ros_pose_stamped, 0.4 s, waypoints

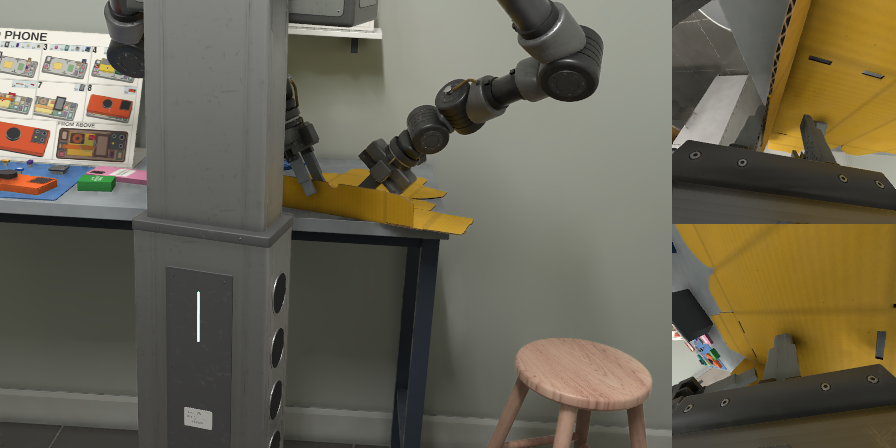R 362 -111 16, 6 65 -76, -14 -75 -65, 0. L 295 -42 51, -6 -50 -87, 99 -11 0, 45. Base. Camera -1236 -452 495, 92 22 -31, 25 -97 5
right_pose: {position: {x: 0.3616, y: -0.1105, z: 0.0163}, orientation: {x: -0.934, y: 0.077, z: -0.006, w: 0.348}}
right_gripper: {position: 0.0000}
left_pose: {position: {x: 0.2949, y: -0.0421, z: 0.0515}, orientation: {x: 0.719, y: 0.645, z: -0.193, w: 0.172}}
left_gripper: {position: 0.0454}
base: {forward: 0.0000, left: 0.0000, turn_left: 0.000}

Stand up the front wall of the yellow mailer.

right_pose: {position: {x: 0.3558, y: -0.1107, z: 0.0091}, orientation: {x: -0.937, y: 0.075, z: 0.003, w: 0.342}}
right_gripper: {position: 0.0002}
left_pose: {position: {x: 0.2914, y: -0.0245, z: 0.0453}, orientation: {x: 0.720, y: 0.644, z: -0.193, w: 0.172}}
base: {forward: -0.0001, left: 0.0000, turn_left: 0.000}
